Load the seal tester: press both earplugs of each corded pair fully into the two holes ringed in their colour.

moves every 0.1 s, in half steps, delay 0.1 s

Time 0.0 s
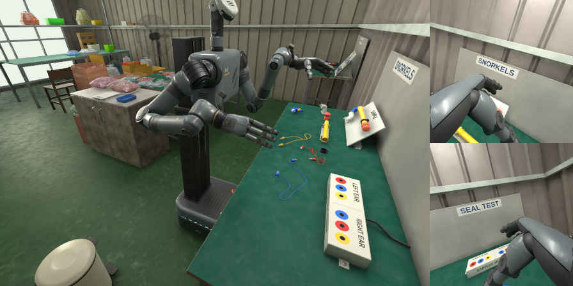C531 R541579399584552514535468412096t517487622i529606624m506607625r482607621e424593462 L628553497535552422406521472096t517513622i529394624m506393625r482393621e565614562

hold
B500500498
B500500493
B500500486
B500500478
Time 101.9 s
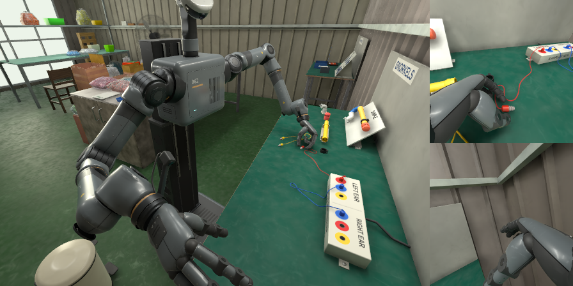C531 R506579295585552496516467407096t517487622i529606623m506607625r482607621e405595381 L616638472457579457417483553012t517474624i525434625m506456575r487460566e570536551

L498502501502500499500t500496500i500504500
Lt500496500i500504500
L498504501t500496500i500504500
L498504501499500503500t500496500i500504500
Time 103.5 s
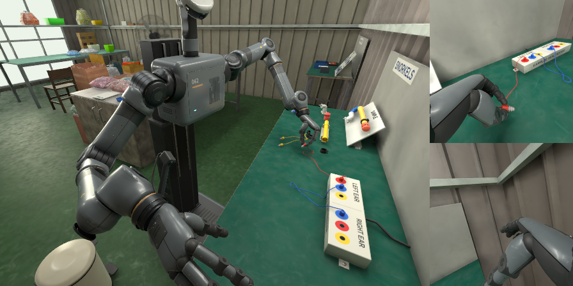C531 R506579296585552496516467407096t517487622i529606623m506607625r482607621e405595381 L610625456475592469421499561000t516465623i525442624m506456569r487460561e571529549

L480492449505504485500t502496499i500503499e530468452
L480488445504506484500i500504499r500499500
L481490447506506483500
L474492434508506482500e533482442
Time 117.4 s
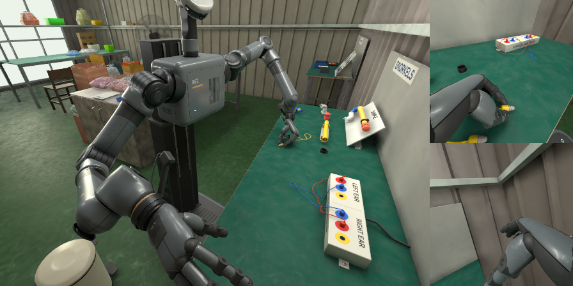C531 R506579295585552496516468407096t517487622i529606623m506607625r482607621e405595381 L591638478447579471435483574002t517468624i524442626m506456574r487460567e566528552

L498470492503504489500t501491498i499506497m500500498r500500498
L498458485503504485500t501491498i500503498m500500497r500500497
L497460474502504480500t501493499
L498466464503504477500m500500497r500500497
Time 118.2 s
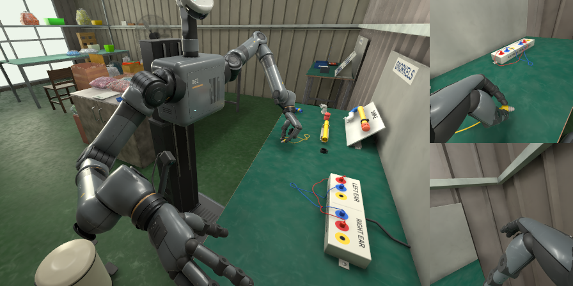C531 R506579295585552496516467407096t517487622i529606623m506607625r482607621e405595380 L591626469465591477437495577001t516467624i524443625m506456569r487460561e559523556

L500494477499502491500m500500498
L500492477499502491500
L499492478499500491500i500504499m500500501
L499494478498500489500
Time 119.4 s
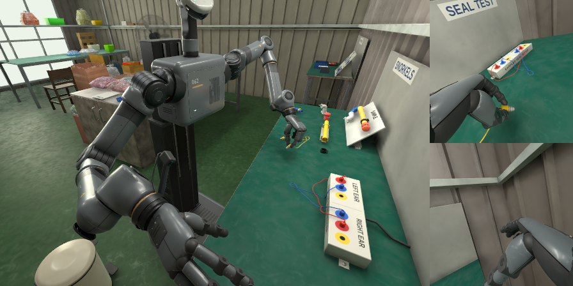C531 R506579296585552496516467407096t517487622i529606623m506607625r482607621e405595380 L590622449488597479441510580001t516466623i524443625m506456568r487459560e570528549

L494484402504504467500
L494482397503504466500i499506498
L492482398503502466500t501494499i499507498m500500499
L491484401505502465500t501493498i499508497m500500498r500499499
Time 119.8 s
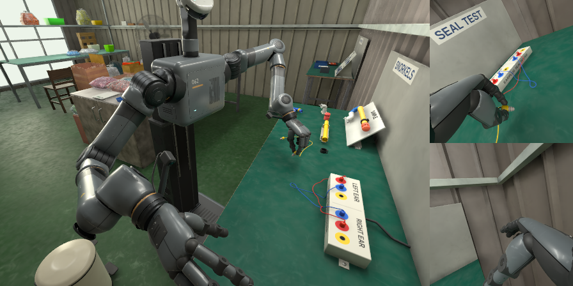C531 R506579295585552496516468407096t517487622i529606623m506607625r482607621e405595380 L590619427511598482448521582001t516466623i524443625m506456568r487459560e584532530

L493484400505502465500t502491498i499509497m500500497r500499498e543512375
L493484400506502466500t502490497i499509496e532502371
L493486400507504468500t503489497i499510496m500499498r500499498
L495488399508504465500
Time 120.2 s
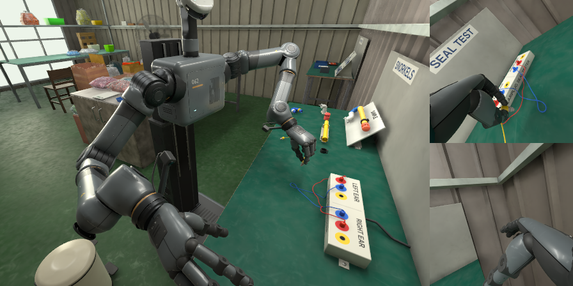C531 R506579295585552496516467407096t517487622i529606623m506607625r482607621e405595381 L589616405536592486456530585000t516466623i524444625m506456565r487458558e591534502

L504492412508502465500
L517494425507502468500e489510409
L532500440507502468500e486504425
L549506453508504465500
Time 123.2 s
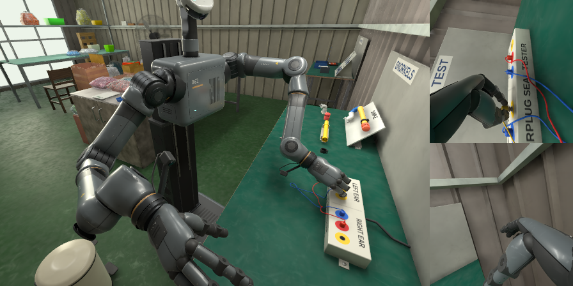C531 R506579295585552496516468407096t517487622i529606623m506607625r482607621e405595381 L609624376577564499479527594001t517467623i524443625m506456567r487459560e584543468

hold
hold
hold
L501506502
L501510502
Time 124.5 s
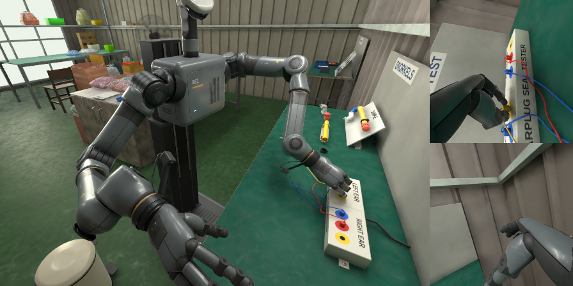C531 R506579295585552496516468407096t517487622i529606623m506607625r482607621e405595381 L609623376569572503476519595004t516469623i525440626m506456567r487459560e585540470

L501468522511500524500t501506500i501491499m500500504r500501504
L498474529511498524500t500504500i500493499m500500505r500501505e504452528
L499486519511498524500m500500505r500501505e499460514
L503496505510498522500m500500504e496474500
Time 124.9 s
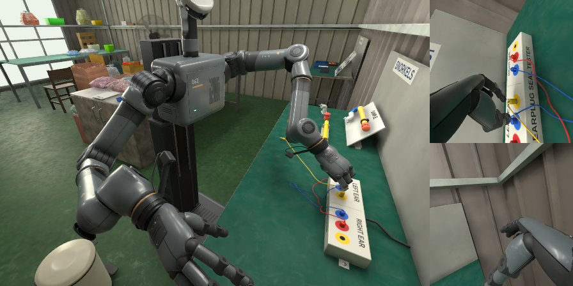C531 R506579296585552496516467407096t517487622i529606623m506607625r482607621e405595381 L609618381555583510474506596013t517474623i525432624m506456572r487460564e586530475

L502500499506498515500r500500502
hold
Lm500500501r500500501
hold
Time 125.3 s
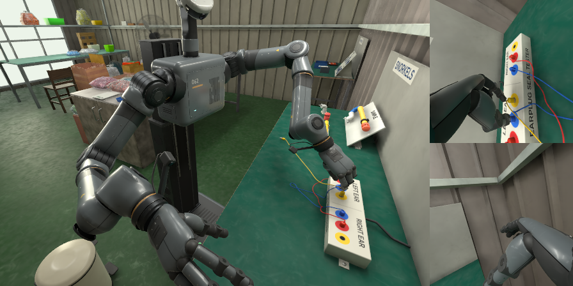C531 R506579295585552496516468407096t517487622i529606623m506607625r482607621e405595381 L609619381549586513472502596014t517475623i525432624m506456574r487460566e586529475

hold
L503504498
L506508499
L504514500
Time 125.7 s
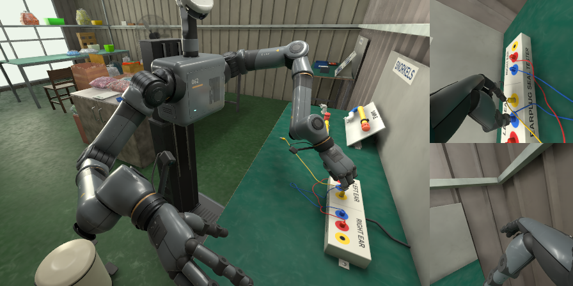C531 R506579295585552496516468407096t517487622i529606623m506607625r482607621e405595381 L609619381550586513472502596014t517475623i525432624m506456575r487460567e586529475

L503518501
L502518499
L503522501i500500501
L503524501
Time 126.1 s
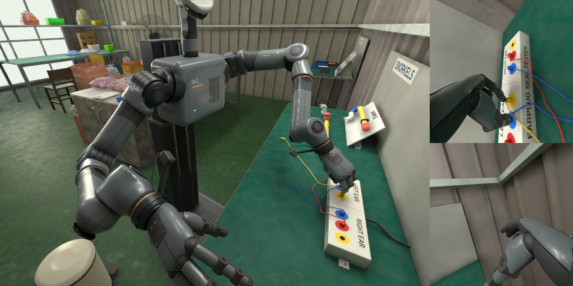C531 R506579296585552496516467407096t517487622i529606623m506607625r482607621e405595381 L610622380550586512473503596013t517475623i525434624m506456575r487460567e586532474

L502530503
L503534505i500497502
L502538508i500495502
L502538508i500494502
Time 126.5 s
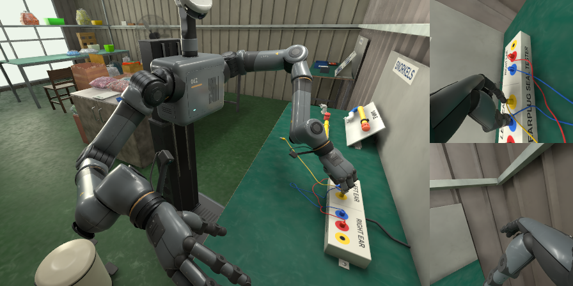C531 R505579296585552496515467407096t517487622i529606623m506607625r482607621e405595381 L610622379551585510473505596011t517475623i525437624m506456575r487460567e586533474

Li501492502
Li501491502
Li501490503
L502534508i501490503
L502518503i501489503
L498498501i501488503e494478494
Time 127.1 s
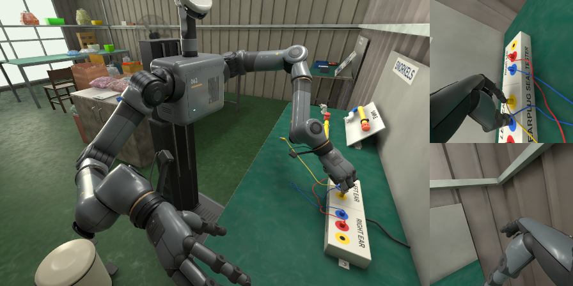C531 R505579296585552496516467407096t517487622i529606623m506607625r482607621e405595381 L610622380550586511472504596012t517475623i525436625m506456575r487460567e586533474

L481476504506502506500
L465458511503502510500
L473464529501502518500i499504499
L492486546499504526500i499507498
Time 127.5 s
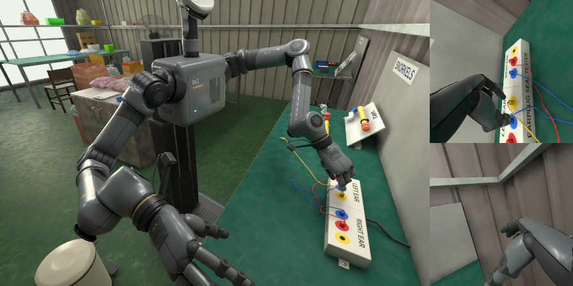C531 R506579295585552496516468407096t517487622i529606623m506607625r482607621e405595380 L604616383543589512474500596017t517475623i526426627m506456575r487460567e586526478

L506502554499504531500
L510506557499504535500i500504499
L506504559499506535500e499470554
L504502562501506534500e494464545
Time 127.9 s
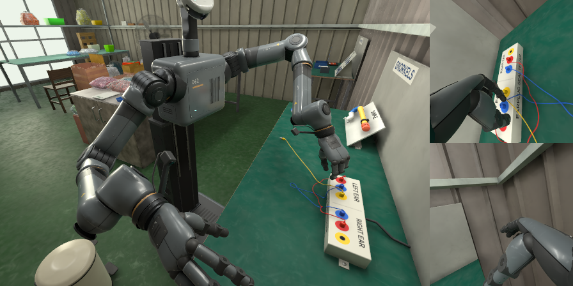C531 R506579295585552496516468407096t517487622i529606623m506607625r482607621e405595381 L605617395520597510478495597014t517475623i525433625m506456575r487460567e588521491

L504502567502506536500e493470543
L506504570502508536500e497490550
L506506575503508533500e502510559
L503508577504510535500e505528564
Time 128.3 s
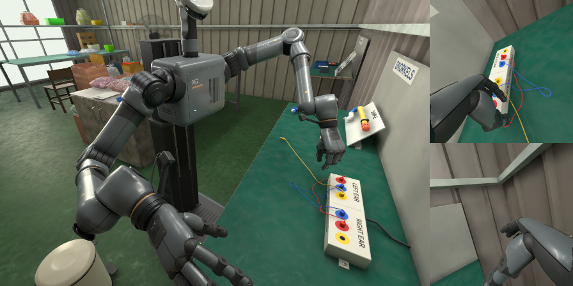C531 R506579295585552496516468407096t517487622i529606623m506607625r482607621e405595380 L605617410495599510485489598013t517475623i525433625m506456575r487460567e587519503

L503506581504510535500
L502506587506512534500
L502506591507514533500
L501508594506514531500
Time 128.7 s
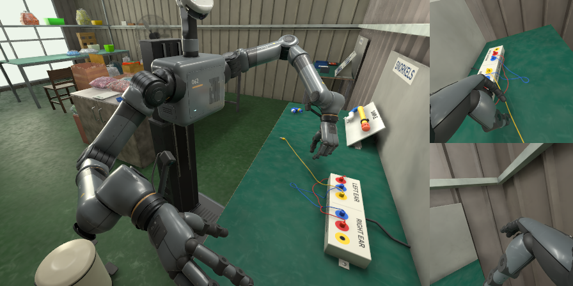C531 R506579295585552496516467407096t517487622i529606623m506607625r482607621e405595381 L605618429472595514497484599013t517475623i525433625m506456575r487460567e588527517

L501508597505514529500
L500510599506516527500e491514533
L500510599506516522500e493510525
L500508599507516519500e492508526
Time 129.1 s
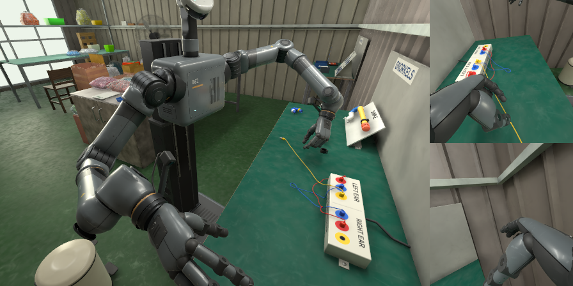C531 R506579295585552496516468407096t517487622i529606623m506607625r482607621e405595381 L605620450457588521511482598013t517475623i525433625m506456575r487460567e586530525

L499508602506516518500
L499508602506518515500
L498508600505518513500
L500510595504516511500
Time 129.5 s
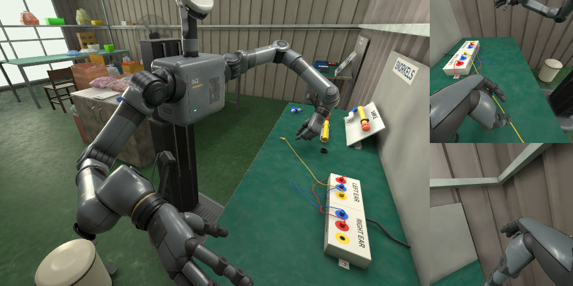C531 R506579295585552496516467407096t517487622i529606623m506607625r482607621e405595381 L605621473451582529525482595013t517475623i525433625m506456575r487460567e583532532

L498518584502518508500
L497524571501518506500
L498532557503516505500
L498536540502514503500e507512489
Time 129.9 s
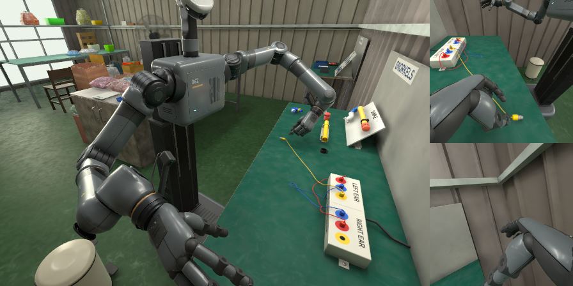C531 R506579296585552496516467407096t517487622i529606623m506607625r482607621e405595381 L605626489451580536537482591013t517475623i525433625m506456575r487460567e582534534

L498528524501510502500
L499516514500506500500
L500508507
hold
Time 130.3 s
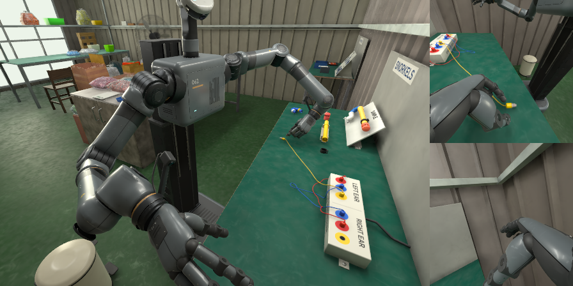C531 R506579295585552496516467407096t517487622i529606623m506607625r482607621e405596380 L604631493452579538542483589013t517475623i525433625m506456575r487460567e583536533

L500500500
hold
L497500499
L492504498
L486510496
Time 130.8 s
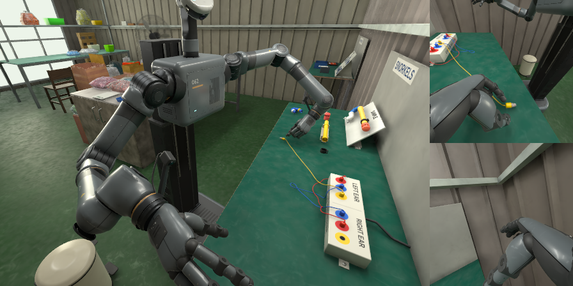C531 R506579295585552496516467407096t517487622i529606623m506607625r482607621e405596380 L604631493452579538542483589013t517475623i525433625m506456575r487460567e583536533

L478516494501498502500
L474520492
L480522493
L489524497
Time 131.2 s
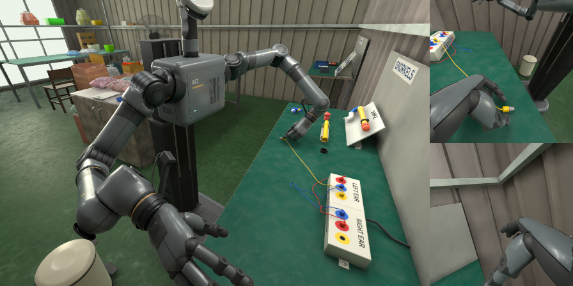C531 R506579295585552496516467407096t517487622i529606623m506607625r482607621e405596380 L599635491451579538542482589013t517475623i525433625m506456575r487460567e583537533

L497520499
L500512500
L500506500
hold
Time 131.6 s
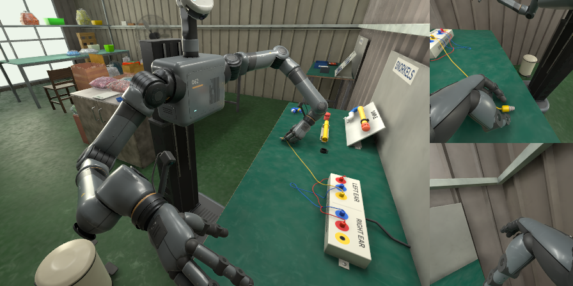C531 R506579295585552496516467407096t517487622i529606623m506607625r482607621e405595380 L598638491451579538542483589013t517475623i525434625m506456575r487460567e584538532

Li500499500
L501504502500498500500
Li500498500
hold
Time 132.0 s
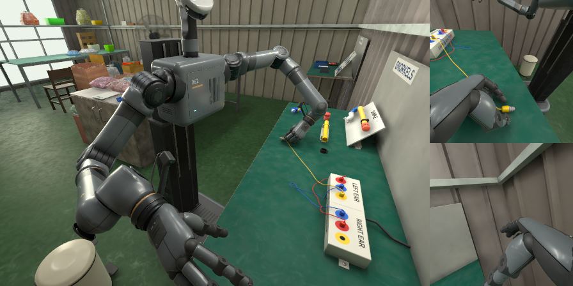C531 R506579295585552496516467407096t517487622i529606623m506607625r482607621e405596380 L598638491451579537541483590013t517475623i525434624m506456575r487460567e584538532

Le497504506
Li500497501e495516515
Le490520519
Le488524523
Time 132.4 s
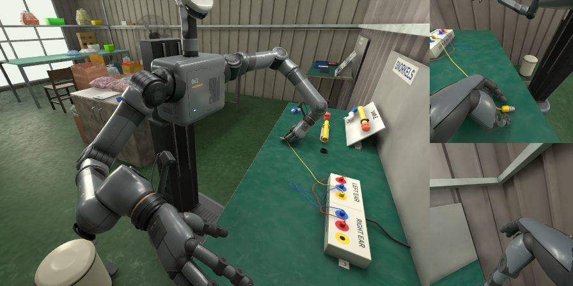C531 R506579295585552496516468407096t517487622i529606623m506607625r482607621e405596381 L598638491451579537541483590013t517475623i525434624m506456575r487460567e583541535

Le488526523
Li500497501e490524519
Le489522518
Re498500501 Li500497501e490524515
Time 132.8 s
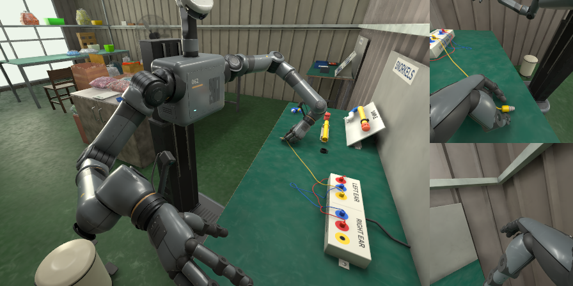C531 R506579295585552496516468407096t517487622i529606623m506607625r482607621e405596380 L598638491451579537541483590013t517475623i525434625m506456575r487460567e580546539

Le488526516
Li500498501e487528517
L501502502499500498500t500495500i499504500
Li499505500
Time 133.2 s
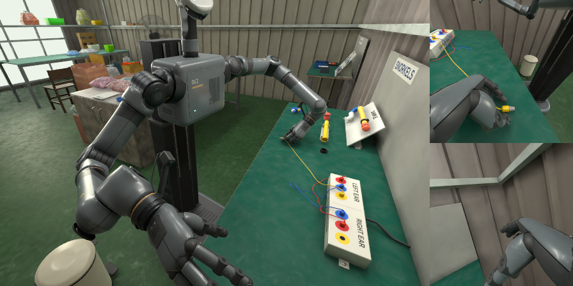C531 R506579295585552496516467407096t517487622i529606623m506607625r482607621e405595380 L598638491451579537541483590012t517474623i525434625m506456575r487460567e578551542

L501504502499500498500i499506500
L501504502500500496500t500496500i499506500
Lt500496500i499507499
L502504503500500500500t500496500i499508499
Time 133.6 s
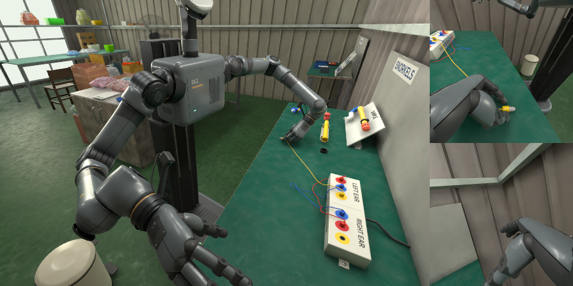C531 R506579295585552496516468407096t517487622i529606623m506607625r482607621e405595381 L598638491452580536541483590003t517468624i525440625m506456575r487460567e578550542

L502504503501500502500t500496500i499507499
L501504502504500502500t500498499i500503499
L501498502t500494498i499506497m500500498r500500499
L501490502499500498500t501490497i499509496m500500497r500500497
